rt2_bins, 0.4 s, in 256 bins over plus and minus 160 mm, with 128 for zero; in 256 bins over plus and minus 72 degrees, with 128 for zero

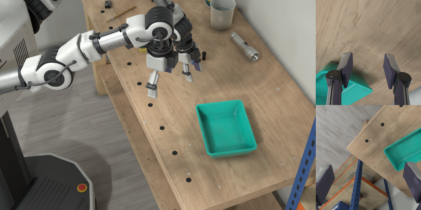R 649 16 1291, 0 0 -100, 0 100 0, 96. L 621 376 990, 24 9 -97, 22 96 15, 46. Camera 1069 -918 2363, -28 60 -75, 92 40 -2

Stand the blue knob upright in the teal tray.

0 128 128 128 128 128 128 0 101 182 128 119 126 154 125
